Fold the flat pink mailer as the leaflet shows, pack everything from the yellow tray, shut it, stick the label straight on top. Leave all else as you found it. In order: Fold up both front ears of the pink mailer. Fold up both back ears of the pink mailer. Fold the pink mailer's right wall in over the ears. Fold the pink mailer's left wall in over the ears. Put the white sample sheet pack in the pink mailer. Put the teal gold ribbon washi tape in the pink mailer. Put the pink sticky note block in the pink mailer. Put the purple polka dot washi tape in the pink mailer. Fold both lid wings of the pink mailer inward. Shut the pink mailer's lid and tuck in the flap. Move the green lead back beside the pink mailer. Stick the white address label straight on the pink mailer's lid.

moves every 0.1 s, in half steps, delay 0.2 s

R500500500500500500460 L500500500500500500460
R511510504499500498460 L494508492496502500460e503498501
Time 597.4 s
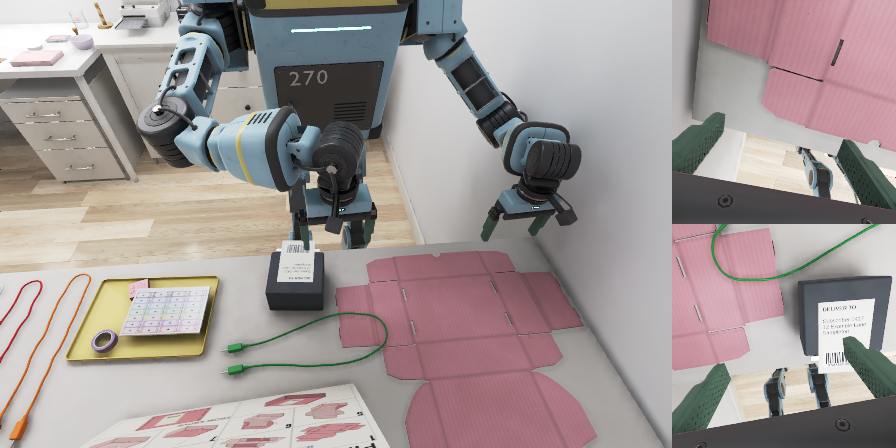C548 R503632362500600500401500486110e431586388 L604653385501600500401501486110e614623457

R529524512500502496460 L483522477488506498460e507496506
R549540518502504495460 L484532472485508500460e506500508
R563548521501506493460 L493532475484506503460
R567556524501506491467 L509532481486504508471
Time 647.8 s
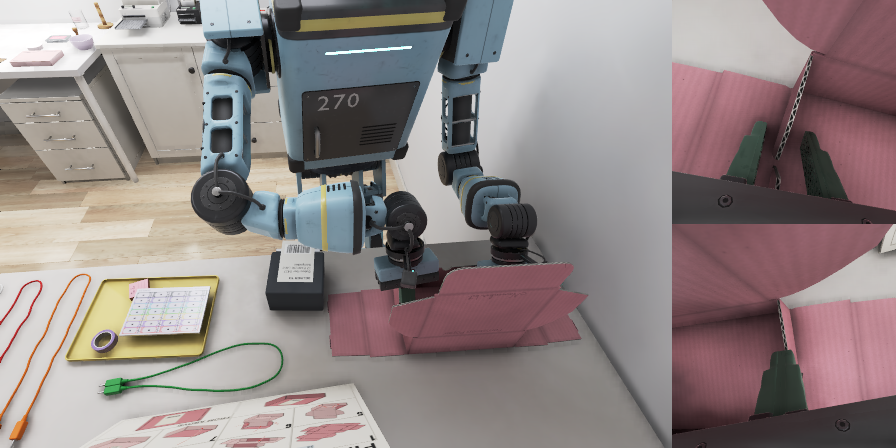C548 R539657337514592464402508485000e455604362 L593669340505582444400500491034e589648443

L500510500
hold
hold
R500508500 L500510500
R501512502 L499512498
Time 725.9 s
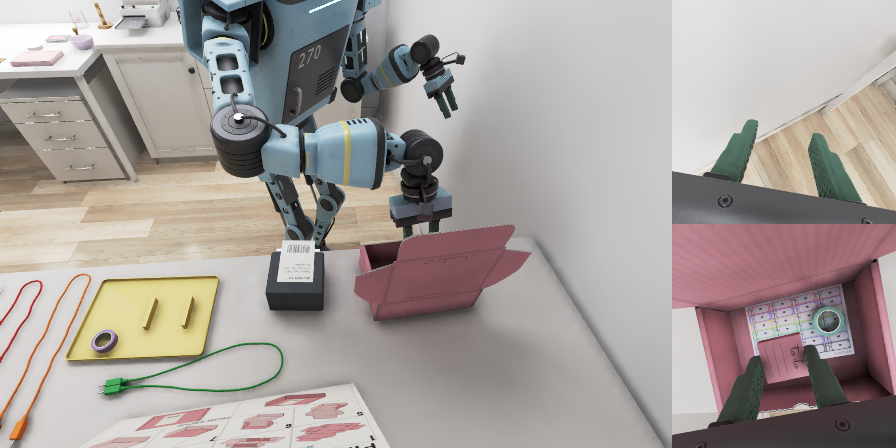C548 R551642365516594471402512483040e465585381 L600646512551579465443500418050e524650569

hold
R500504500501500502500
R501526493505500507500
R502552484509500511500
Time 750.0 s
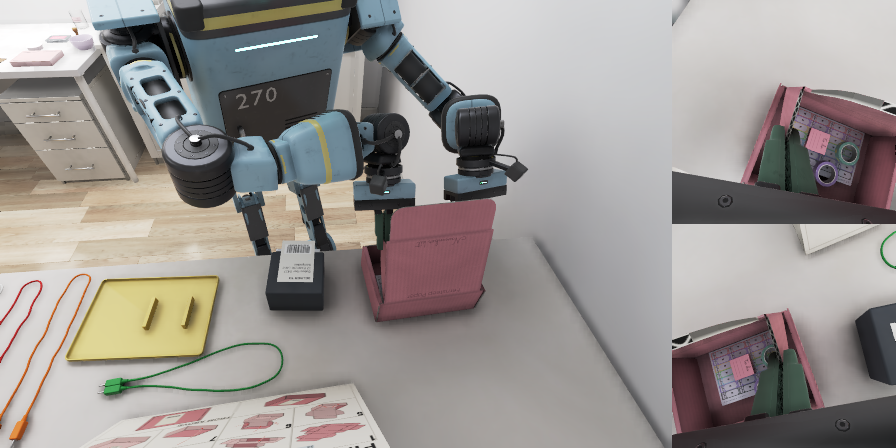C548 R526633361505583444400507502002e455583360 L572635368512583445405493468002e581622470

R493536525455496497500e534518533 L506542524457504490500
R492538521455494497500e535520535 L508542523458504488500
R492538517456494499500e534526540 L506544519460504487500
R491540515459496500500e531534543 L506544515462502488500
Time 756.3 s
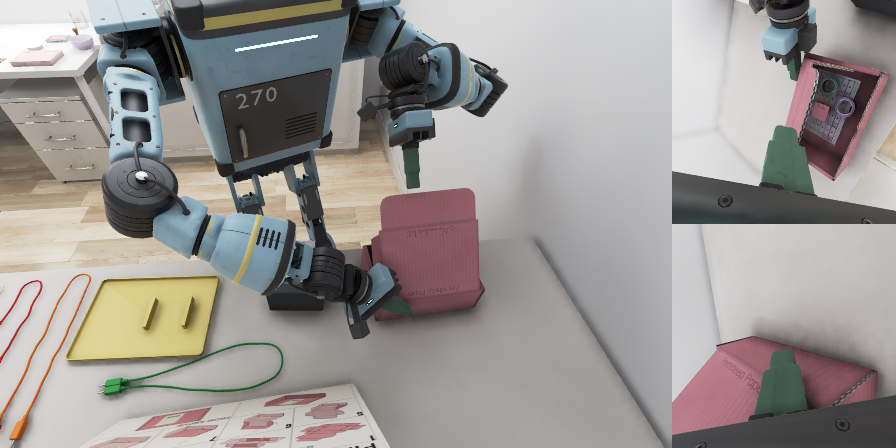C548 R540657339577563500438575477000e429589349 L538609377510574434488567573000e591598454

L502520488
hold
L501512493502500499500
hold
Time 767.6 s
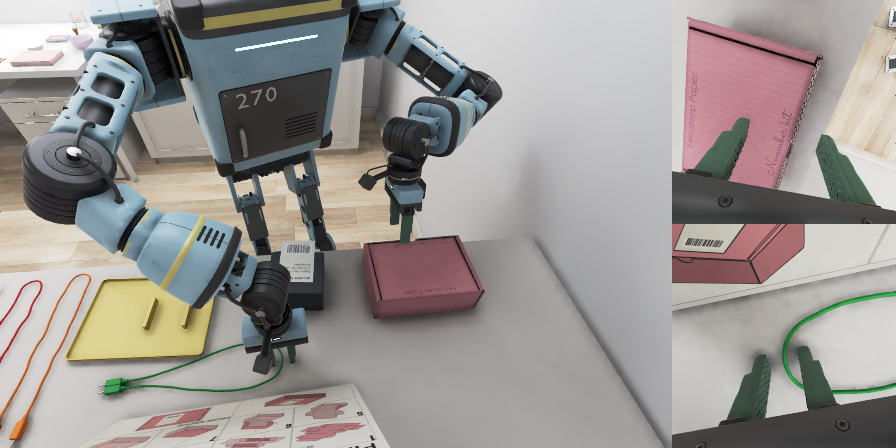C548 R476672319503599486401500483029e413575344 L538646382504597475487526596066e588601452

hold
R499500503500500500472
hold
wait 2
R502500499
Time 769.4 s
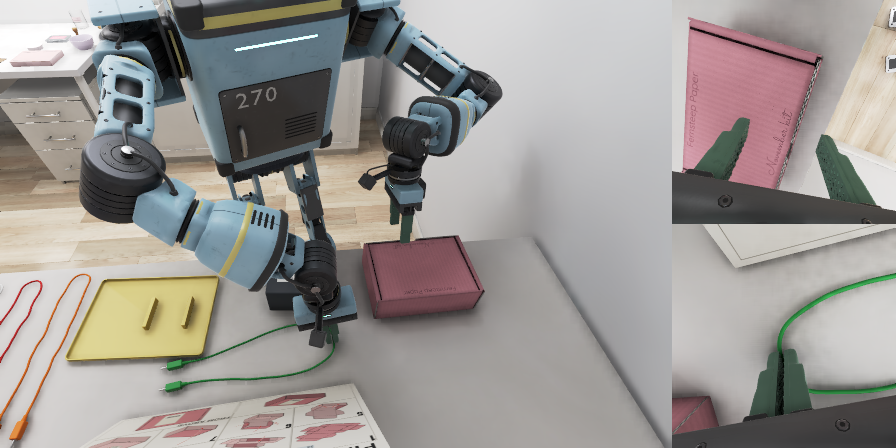C548 R506670330515598489402513484004e432580348 L538646382504597475487526596066e588601452

R562502497499502492500
R560504498501500493500e550516524
R558504497501500493500
R552502495499500494500
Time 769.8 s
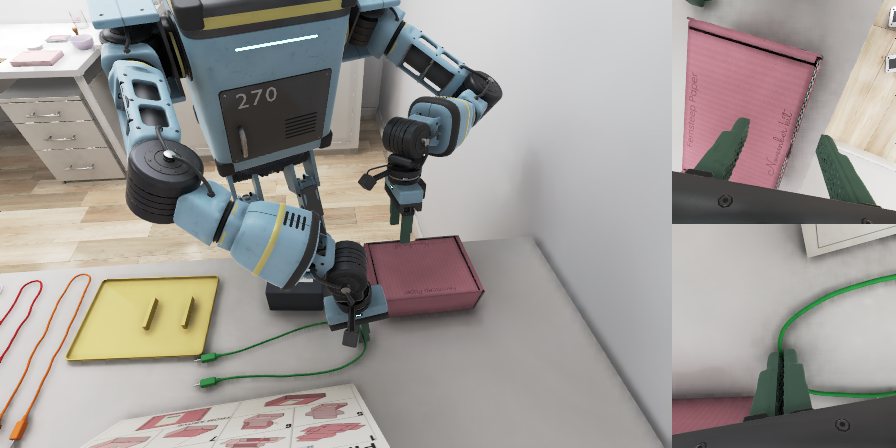C548 R520670330520597489403519485004e443584354 L538646382504597475487526596066e588601452

R535502496
R514500498
hold
hold
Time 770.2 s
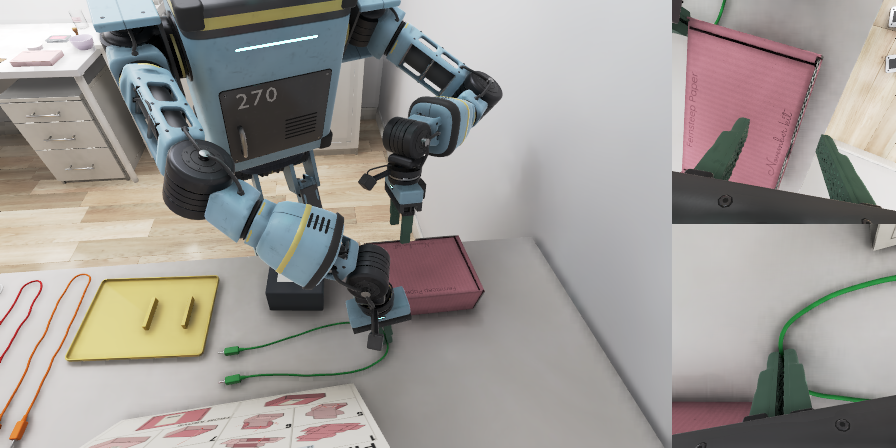C548 R530670329524597489404522485004e450587358 L538646382504597474487526596066e588601452

R500500500500500500527 L516498480499492509460
R500496500 L535496459496484517460
R496478502500496500500 L552496439495476524460
R490456502500492500500 L561494424494472531460
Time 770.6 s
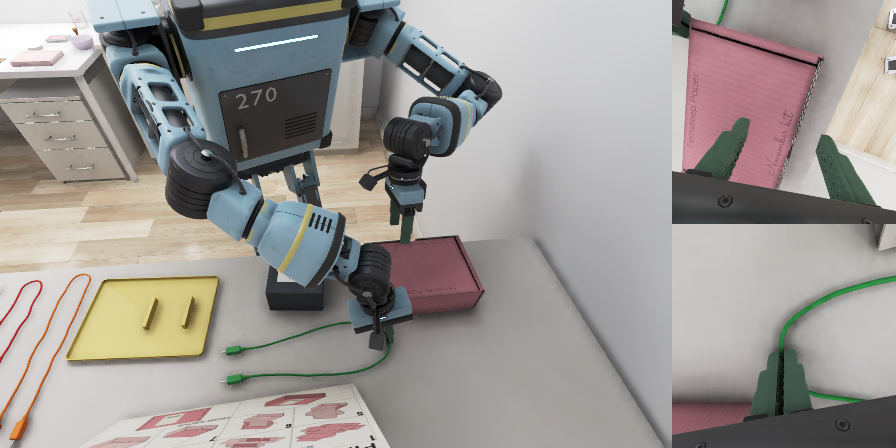C548 R530670329524596489404522485016e449587358 L540646379501597474482526595056e589601452

R485434504500492500500 L569492412493468535465
R480422509e462440473 L574490408493466535500
R474416511498496501500e460432473 L575490405493464535500
R470422515493492505500e463434479 L575488405492464536500
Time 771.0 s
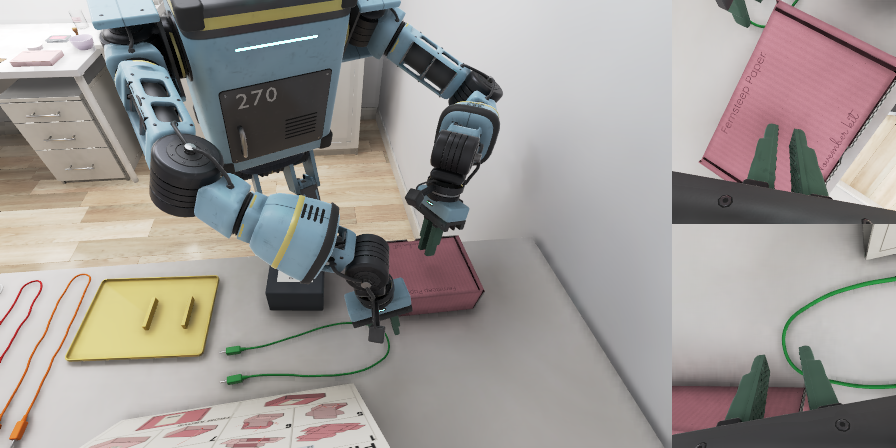C548 R527660330525596490404522480031e443578352 L554645362485594469456522587000e587601451

R464442522486484508500e470442485 L572492413493466534500
R463462525477476512500 L564490420493470529500
R461480525472470516500 L549492438495476524500
R460494528468466518500 L533496455496482517500
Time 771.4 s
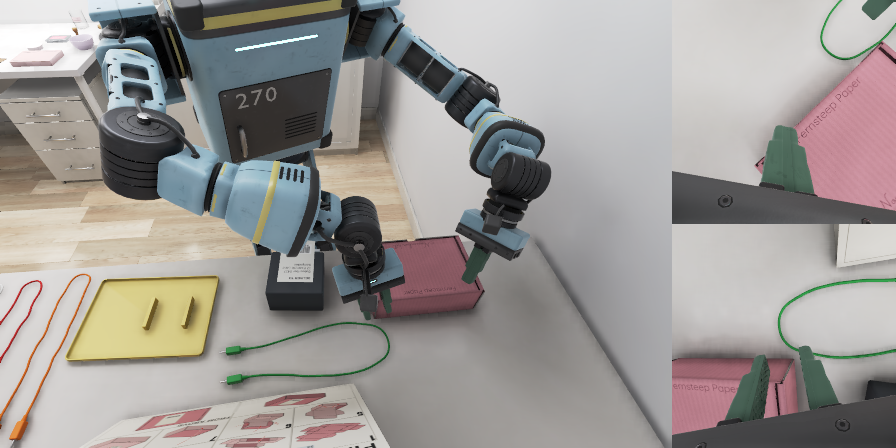C548 R520645334522596484406516471031e436564349 L570643343471587459431511572000e582600441

R460498528467464519500 L519496474497490508500
R462498527465466519500
R462498529465466519500e512464508
R464498528467464519500e515466511
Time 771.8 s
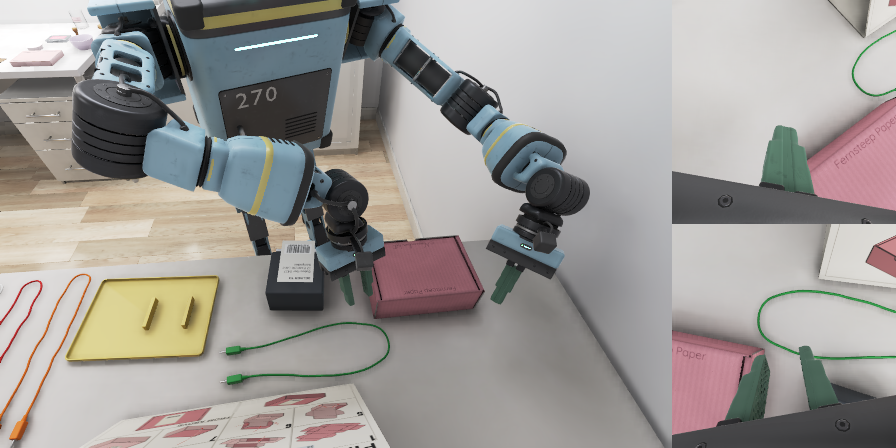C548 R512643339516592465416494446031e435557349 L577642335467582453423505564000e579599436

R464498528467464519500
R464494528466466517500e509488507
R463500531467466519500e507506501
R464498528467466519500e506516498
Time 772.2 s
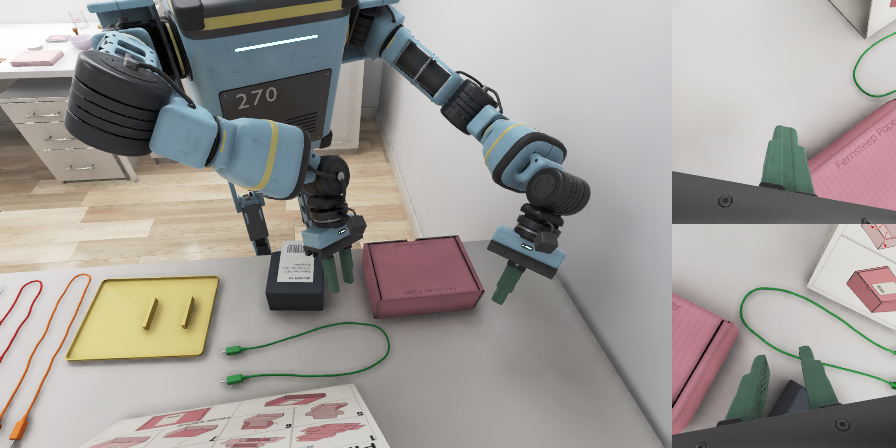C548 R505642345516584448432471432031e437551351 L577642335467582453423506563000e579599436

R465496530466466517500e503526497
R465496530466464517500e498536494 L500500500
R467494529464464518500e498538494
R466498532465466519500e512530502
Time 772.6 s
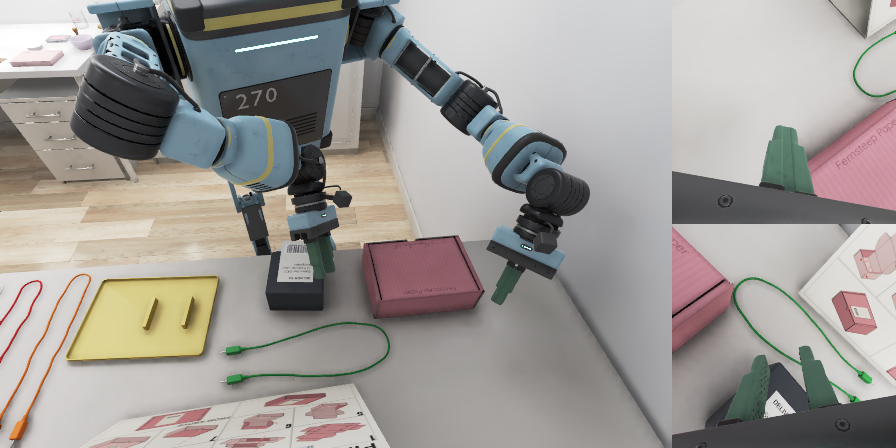C548 R496642352523569431459443429031e438556350 L577642335467582453423505563000e579599436

R468496533467466519500
R470496532466466517500
R471498530468468516500
R474498526471472514500
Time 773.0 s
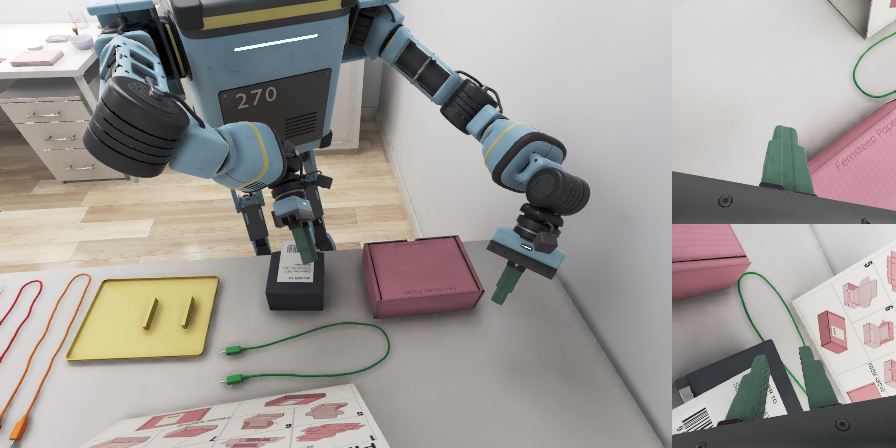C548 R489641358532556423483424437031e440560351 L576642335467582453423506563000e579599436

R478498520479480511500
R485498515486486508500
R492498508493492503500
hold
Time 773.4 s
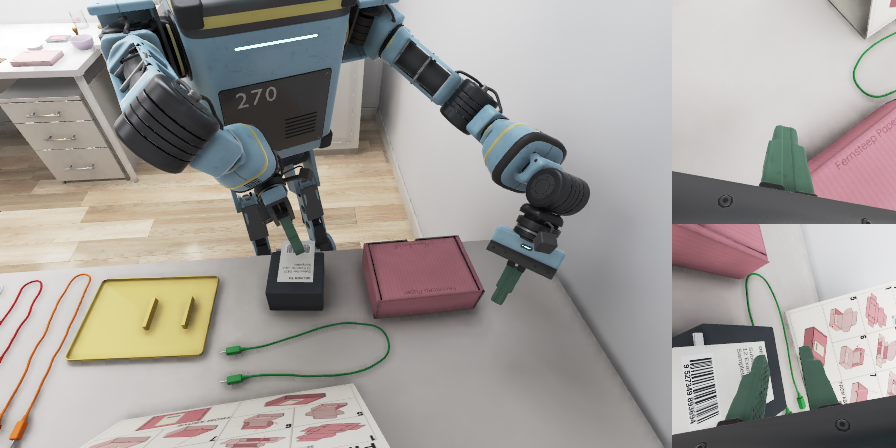C548 R483640364544542421504411455031e449562355 L576642335467582453423505564000e579599436

hold
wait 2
B499500500
B494504497
B485511491
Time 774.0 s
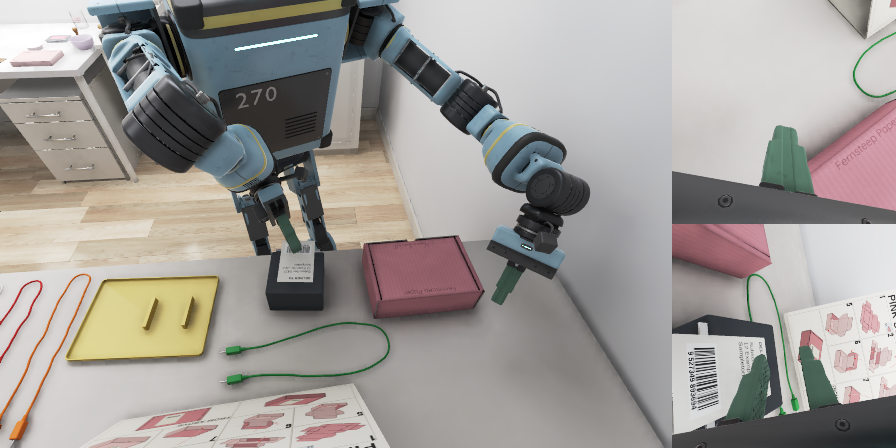C548 R483640364546541421506410457031e449562355 L576642335467582453423506563000e579599436

B475519484
B466526479
B459531476
B456533474
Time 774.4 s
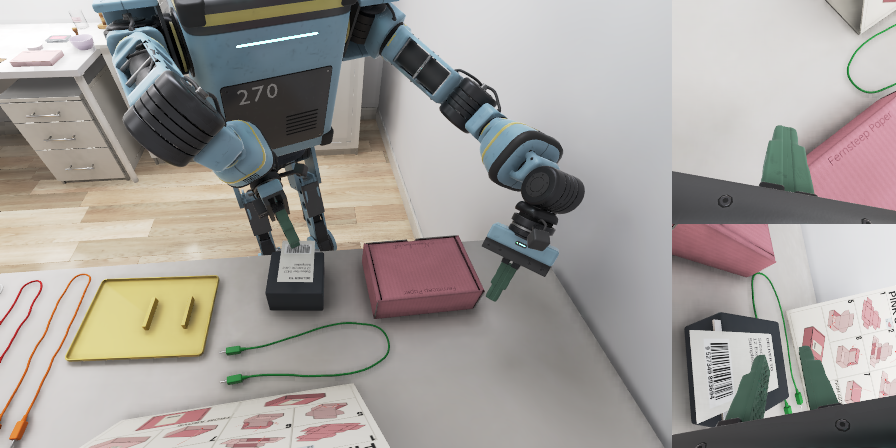C548 R481640372543541420504410456031e447562368 L574642340466582455425505566000e580599443

R501500502 B457533474
B460531475
B466526479
B475519484
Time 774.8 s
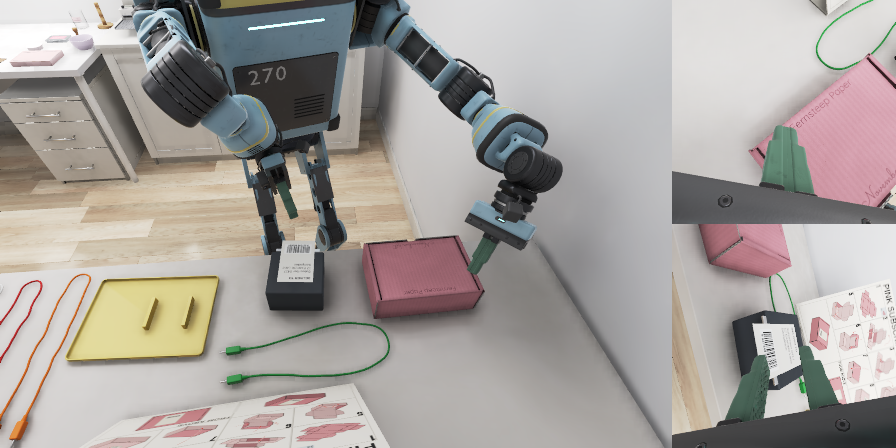C548 R479640395537541417501410456031e444562392 L568642355462582457430506572000e583599456

B485511491
hold
hold
hold
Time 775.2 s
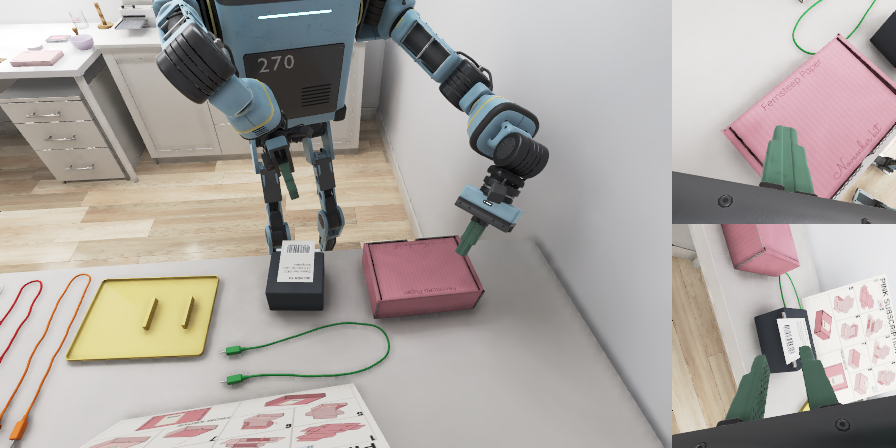C548 R478640406533541415499410456031e443562402 L566642363461582458433506574000e584599462

hold
hold
hold
hold
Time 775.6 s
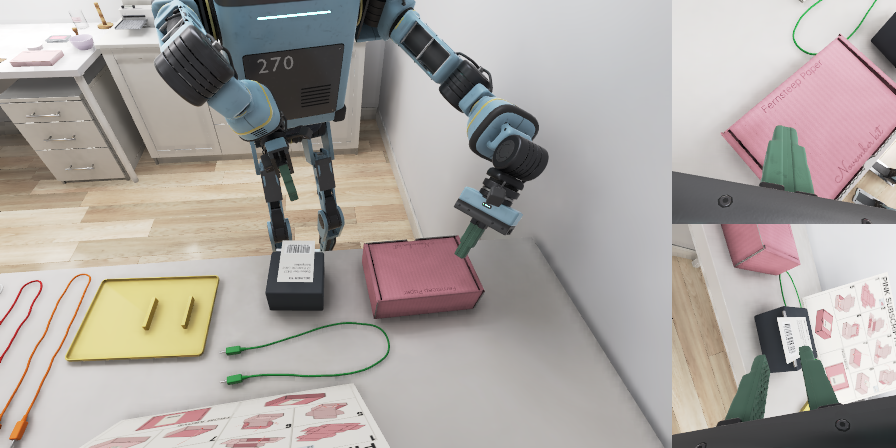C548 R478640405534541415499410456031e443562401 L566642362461582459433505574000e584599461

hold
R507506475e480500493
R516512452e467498488
R518516445e467498490
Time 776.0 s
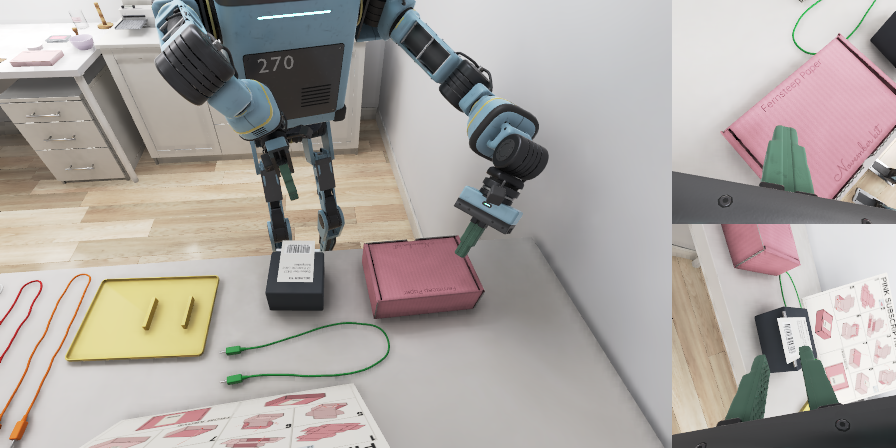C548 R478640405534541415499410456031e442562401 L566642362461582459433505574000e584599461

R516514452e469504489
R510506472e477504492
hold
R500498500
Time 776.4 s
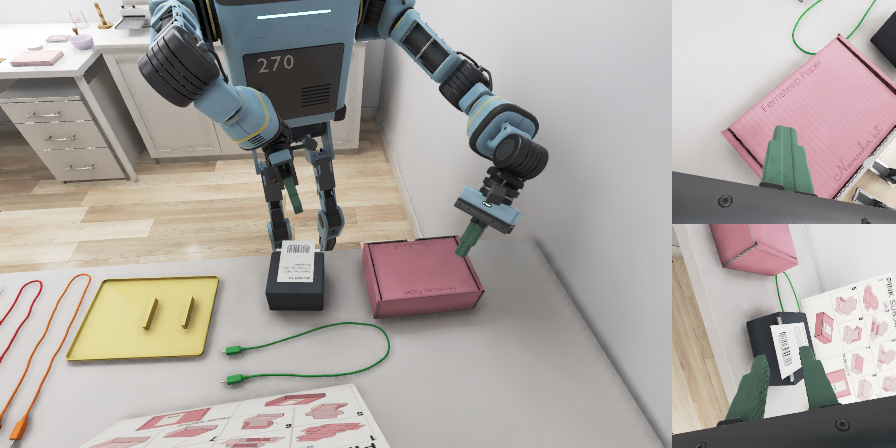C548 R482643394533541415499410456031e436563398 L566642362461582459433505574000e584599461

hold
hold
hold
R498508494492500501500e502520499
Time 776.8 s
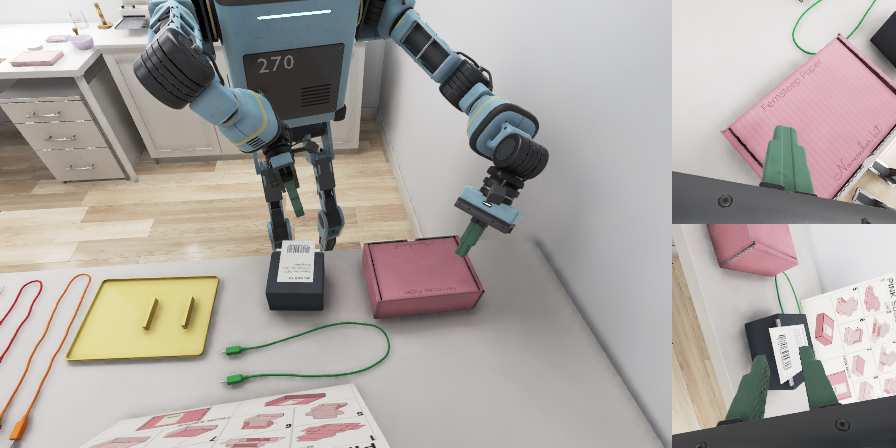C548 R482643394534541415499410456031e435563398 L566642362461582459433506574000e584599461

R496518486483500501500e495548498
R496528480477502501500e483574496
R494530476472502501500e476582499
R492528477477502501500e477570503
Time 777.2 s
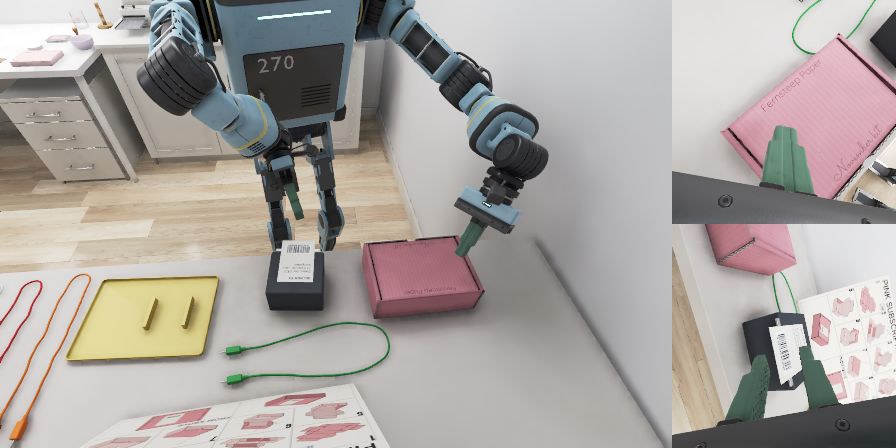C548 R482646392533534412499407464031e434572398 L566642362461582459433505574000e584599461

R493518479480500500500e482548503
R497510477487500499500e486526502
R498508475494500501500e487512499
R500504474496500500500e484504498
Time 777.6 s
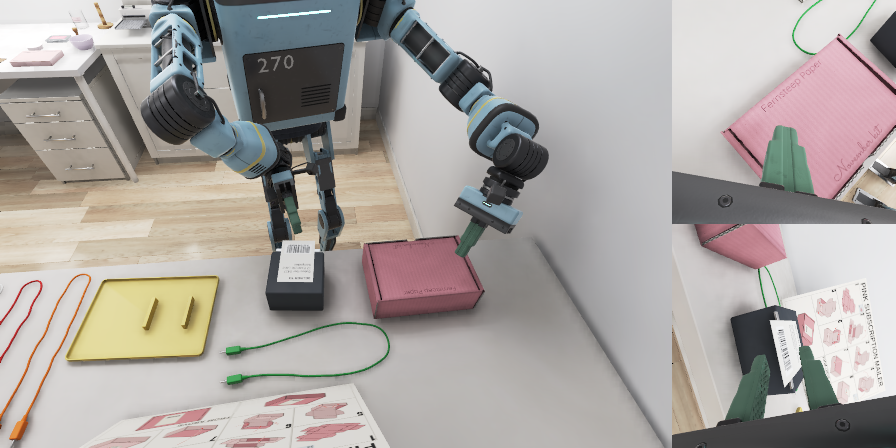C548 R480651387532519407499402479031e430583399 L566642362461582459433506574000e584599461

R499502478e483506496
R499500487498500501500e488502497
hold
hold
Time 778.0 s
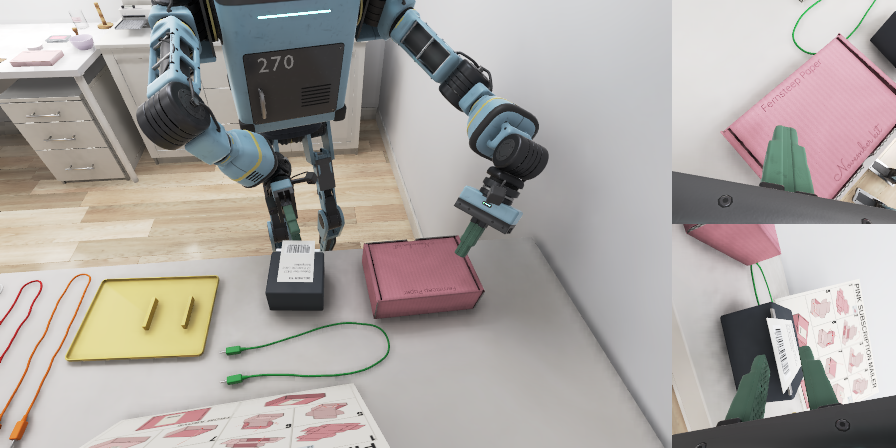C548 R480652382532517407499402482031e427584398 L566642362461582459433505574000e584599461

R500500500
R501502497
R503504492
R503506488e487508501
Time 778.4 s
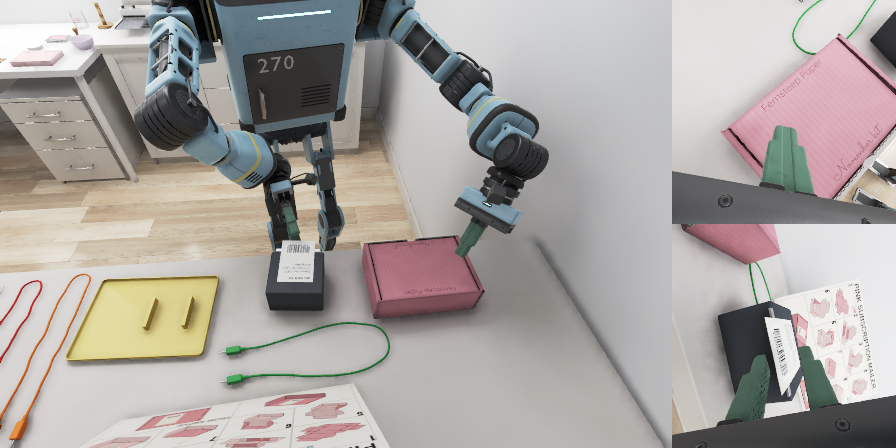C548 R480652381532516407500402483031e427584398 L566642362461582459433506574000e584599461

R502504490
hold
hold
hold
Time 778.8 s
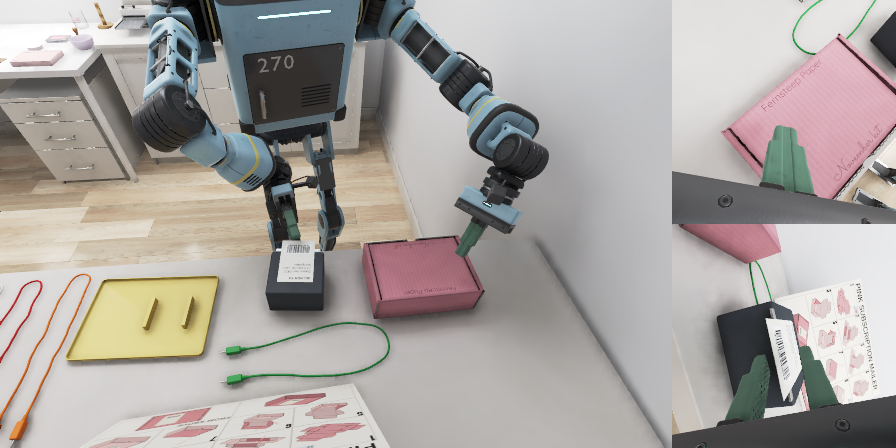C548 R481652379532516407500402483031e425585398 L566642362461582459433506574000e584599461

R500500500500500500470
hold
hold
hold
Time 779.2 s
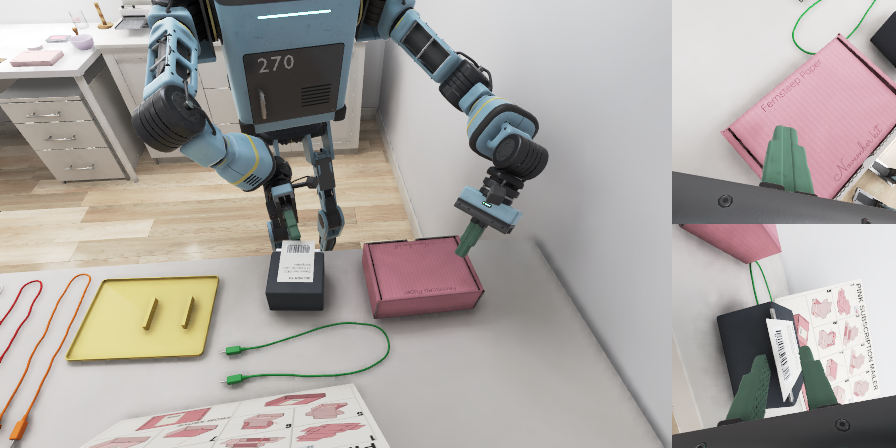C548 R481653379532516407500402483015e425585398 L566642362461582459433505574000e584599461

hold
R500500500
R500496500
R500480500e483494496
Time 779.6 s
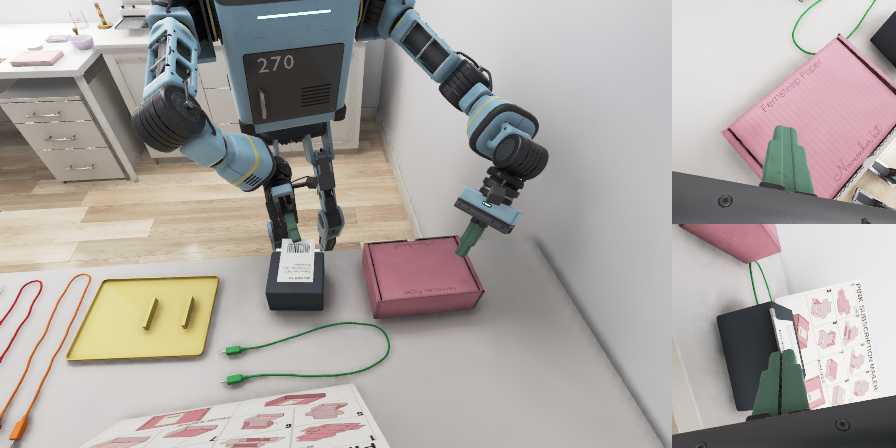C548 R481652379532516407500402483000e425585398 L566642362461582459433506574000e584599461

R500462500e466492493
R501450502e454492494
R501444502e448494496
R505438502e449496498
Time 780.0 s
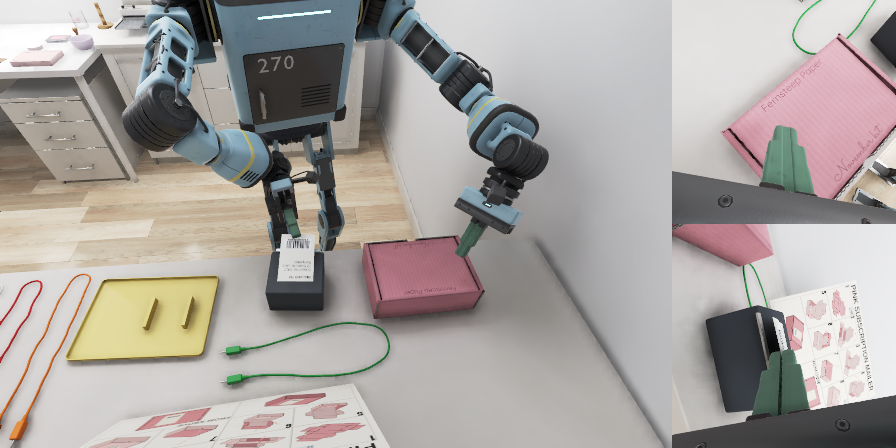C548 R481647379532517407500402482000e422584397 L566642362461582459433505574000e584599461

R510444502e459502500
R524458501499498498500e477510501
R542474497499496498500e498520505
R563492495500496500500e517538508
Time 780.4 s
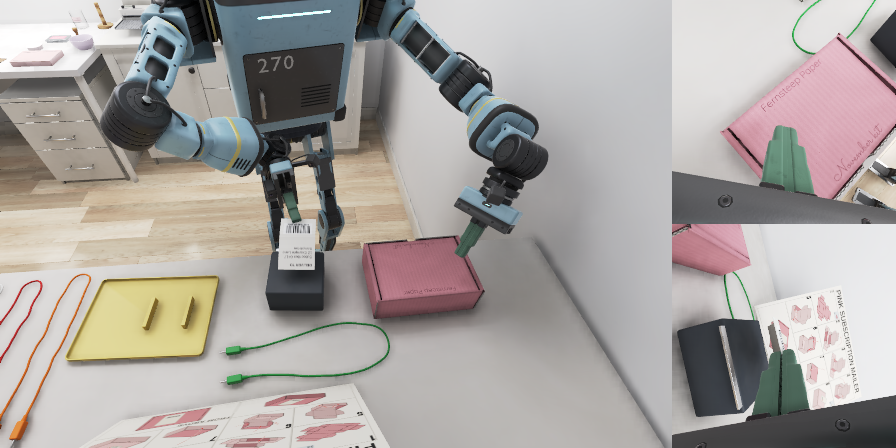C548 R483634380532517407499402482000e411584397 L566642362461582459433506574000e584599461

R583500491498494501500e543534508
R606510489498492501500e571524509
R625508488500492500500e592514513
R632510487500492500500e597512519
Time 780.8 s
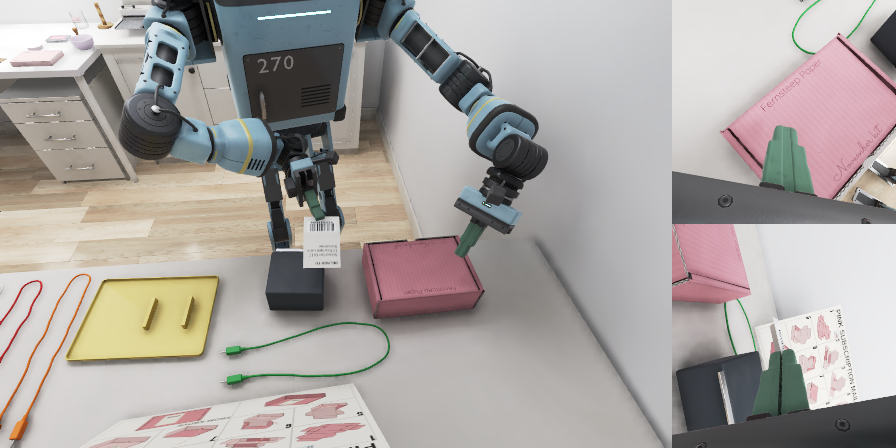C548 R501634378536516408501401483000e419590398 L566642362461582459433505574000e584599461

R632512487500490500500e596512526
R625510488500490500500e591510531
R613510491502492499500e584510534
R591510494502494499500e568510532
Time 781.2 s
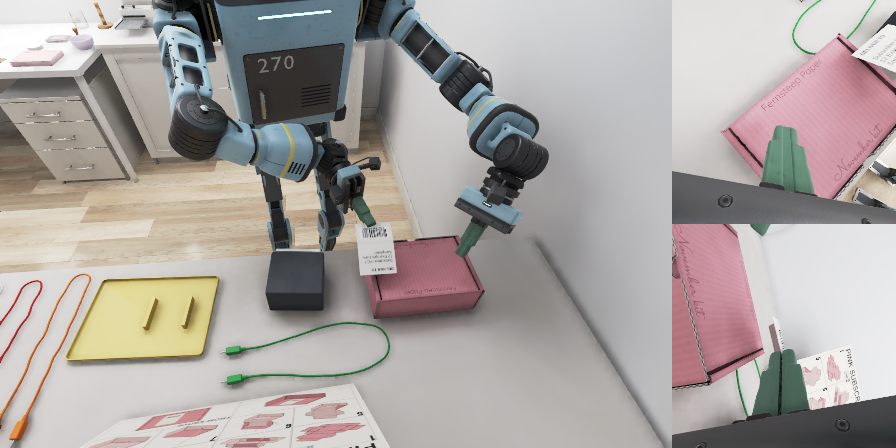C548 R529635375541516410501401483000e440593404 L566642362461582459433506574000e584599461

R565504494500496500500
R533502497
R511502500500498500500
hold
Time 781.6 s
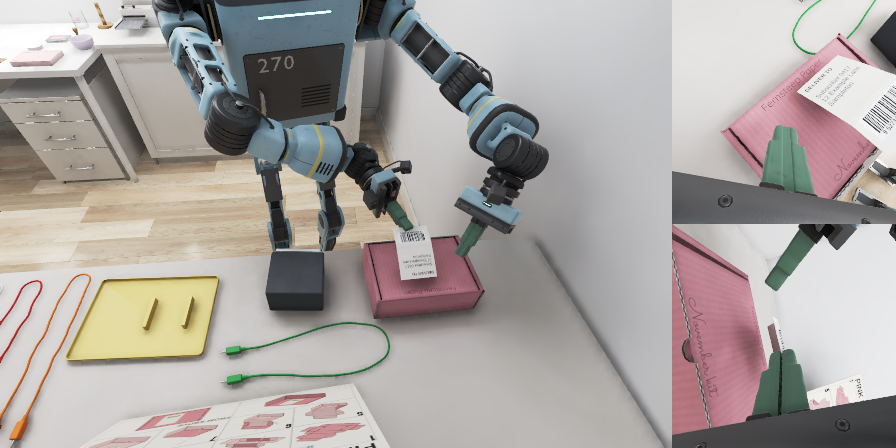C548 R543637374544516411502401483000e451595410 L566642362461582459433506574000e584599461

hold
R500518500
R501536502
R502540504
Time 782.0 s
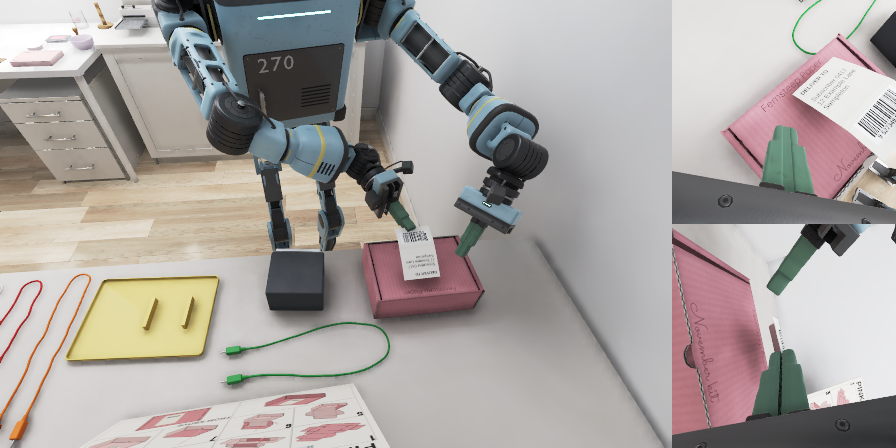C548 R543638374544516412502401483000e451595410 L566642362461582459433506574000e584599461

R501532502
R502530504
R500526504
R499516503
